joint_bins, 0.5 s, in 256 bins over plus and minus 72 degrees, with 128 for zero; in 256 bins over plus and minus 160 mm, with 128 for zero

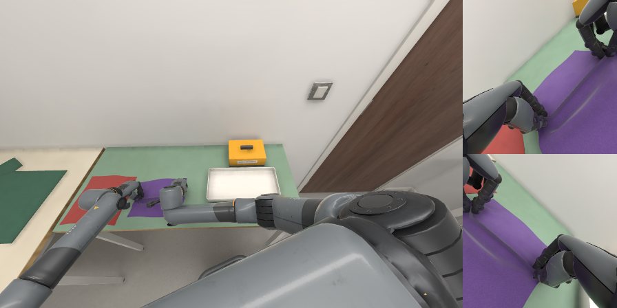R joints 29 3 -67 68 -10 -72 88, 517 85 23, -1 0 -100, 98 -18 -1, 0, tips 16 41 123, 24 53 125, 6 52 124, -13 40 58. L joints 17 46 -40 85 49 -36 1, 580 272 21, 0 0 -100, -89 46 0, 0, tips 16 -37 125, 24 -51 125, 6 -51 125, -13 -41 58. Torso joints 769. Base. Camera 121 -28 738, 59 -23 -78, -36 -93 0

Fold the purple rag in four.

131 134 139 158 134 104 114 0 128 128 128 128 128 128 128 128 128 128 129 127 130 141 137 153 131 109 140 0 128 128 128 128 128 128 128 128 128 128 128 128 129 128 128 128
